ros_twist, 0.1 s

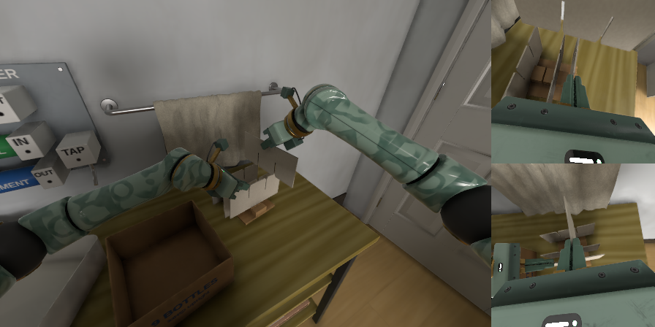R 706 -50 250, 55 47 -69, 64 -77 -1, 2. L 642 15 148, 51 -60 -62, -77 -64 0, 2. Base. Head 1 33. Camera 215 2 501, 84 2 -54, 2 -100 0

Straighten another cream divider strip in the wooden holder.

right_twist: {linear: {x: 0.000, y: 0.000, z: 0.000}, angular: {x: 0.00, y: 0.00, z: 0.00}}
right_gripper: {position: 0.000}
left_twist: {linear: {x: 0.001, y: 0.003, z: 0.009}, angular: {x: -0.01, y: -0.04, z: 0.00}}
left_gripper: {position: 0.000}
cmd_vel: {linear: {x: 0.000, y: 0.000}, angular: {z: 0.00}}
head: {pan: 0.00, tilt: 0.00}
